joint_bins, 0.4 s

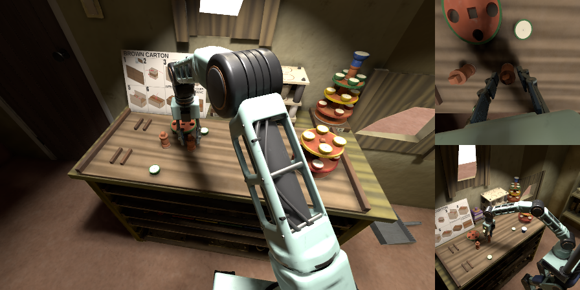R joints -31 46 4 69 -3 65 21, 546 334 72, 0 0 -100, 23 -97 0, 51. Torso joints 267. Base. Head 8 45. Camera 0 146 605, 70 10 -71, 14 -99 0

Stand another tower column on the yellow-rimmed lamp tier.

128 129 128 129 128 126 128 46 128 128 128 128 128 128
